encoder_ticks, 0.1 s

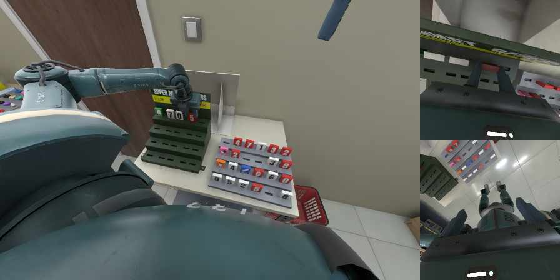R joints 154 13 -101 86 -29 100 -108, 288 -3 539, 0 0 -100, 0 -100 0, 110. L joints 87 80 -94 110 -109 72 57, 457 425 174, 32 13 -94, 39 -92 1, 35. Torso joints 492. Base. Head 37 47. Camera 93 47 559, 55 41 -73, 60 -80 0
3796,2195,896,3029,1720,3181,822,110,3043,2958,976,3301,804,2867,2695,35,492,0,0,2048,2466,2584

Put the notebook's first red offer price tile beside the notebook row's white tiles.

3796,2195,896,3028,1720,3182,821,110,3044,2959,976,3302,804,2868,2695,0,491,0,0,2048,2465,2583
